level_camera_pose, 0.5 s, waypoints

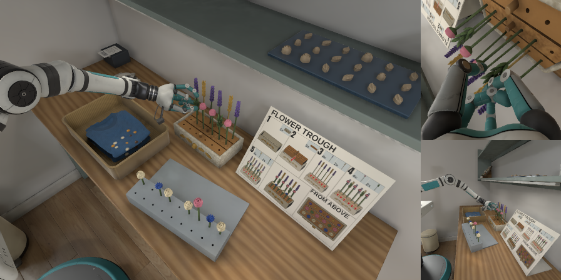R -51 661 760, 94 34 6, -7 0 100, 44, tips 0 -25 147, -11 3 116, 19 26 146, -19 26 146, 21 7 90. Base. Camera 847, 1 76 65, 100 -2 0
R487665440594534506493500600044t500500500i500500500m500500500r500500500l500500500 B500500500

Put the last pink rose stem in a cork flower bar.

R473664434594534507493499600044t500499500i498501497r500500501l499500503
